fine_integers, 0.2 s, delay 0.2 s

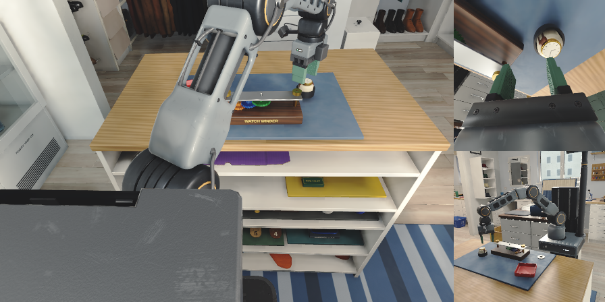R 539 -282 107, 0 0 -100, 76 -65 0, 53. Base. Camera -208 -115 503, 73 7 -68, 5 -100 -5
53899,-28182,10651,-28507,-13123,11,5302,0,0,0

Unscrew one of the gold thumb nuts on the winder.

49579,-26204,11830,-31422,-35,-19,3997,-2,0,0
